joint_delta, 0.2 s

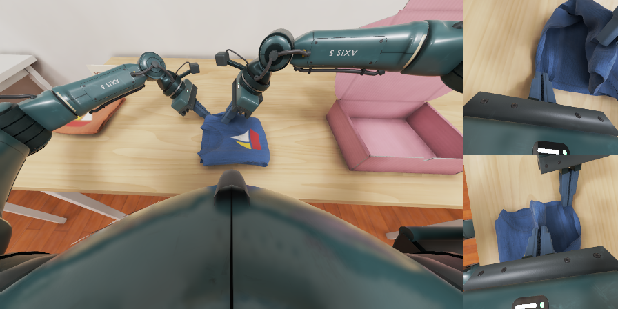R joints 101 29 -101 102 -73 53 -22, 448 16 857, 4 50 -86, 100 -2 4, 4. L joints 75 38 -78 83 -73 66 -53, 527 87 798, 0 -61 -79, -100 0 0, 2. Torso joints 250. Base. Head 0 55. Camera 101 0 1167, 57 0 -82, 0 -100 0

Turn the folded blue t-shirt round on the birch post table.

R504504503507503504503497 L499499498499498500500498
